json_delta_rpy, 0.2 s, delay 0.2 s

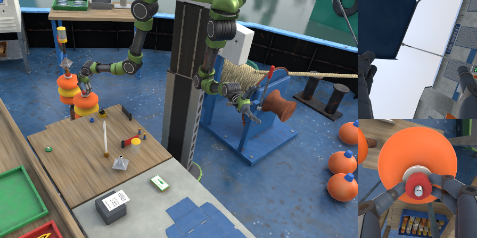R 101 -686 871, 0 1 -100, 13 99 1, 35, tips 0 -26 145, 12 26 146, -12 26 146. L 402 523 1431, 59 55 59, 43 40 -81, 126, tips 0 75 145, 12 -74 147, -12 -74 147. Base. Camera 1544 608 2178, -73 -28 -63, -42 90 10

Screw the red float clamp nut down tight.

{"right": {"position": {"x": 0.1, "y": 0.8, "z": -0.1}, "grip": 0.15, "thumb": {"thumb_x": 0.0, "thumb_y": 1.0, "thumb_z": -0.1}, "index": {"index_x": 0.0, "index_y": -1.4, "index_z": 0.0}, "middle": {"middle_x": 0.0, "middle_y": -1.3, "middle_z": 0.0}}}
